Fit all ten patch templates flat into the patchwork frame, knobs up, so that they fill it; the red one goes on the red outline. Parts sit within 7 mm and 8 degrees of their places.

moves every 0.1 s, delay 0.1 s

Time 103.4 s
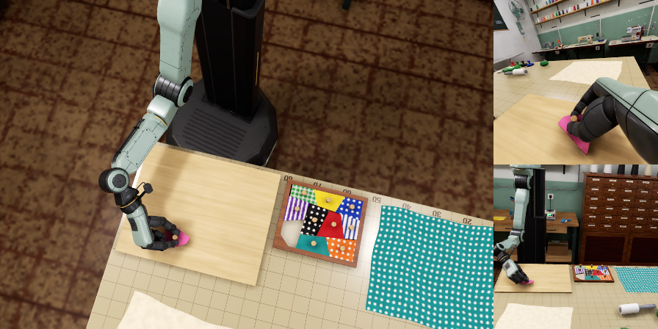C575 R449842285570570489485500401002t519539648i522567650m508553584r487549575e448811398

R521478503500508500500
R531483504500511500500
R540491505500515500500
R544497505500517499500
R544500505500517499500
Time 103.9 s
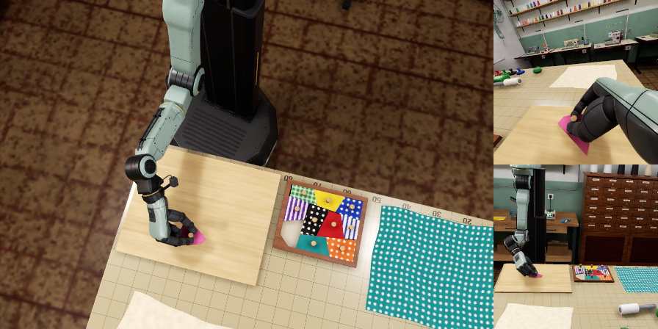C575 R464833286566571475464500407002t519539648i522567650m508553584r487549575e457815408

R542500505500516500500
R540500504499515500500
R538500504499514499500
R537500504500514499500
R536501504500514500500
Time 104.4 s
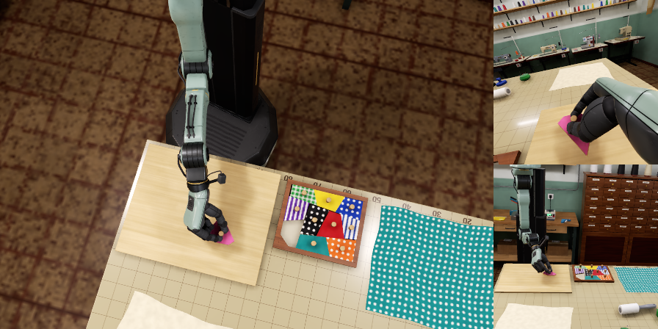C575 R487833288556570456438500422002t519539648i522567650m508553584r487549575e465817421

R536500503500514500500
R537500503500514499500
R539500503500515499500
R542500503500516500500
R545500503500516500500
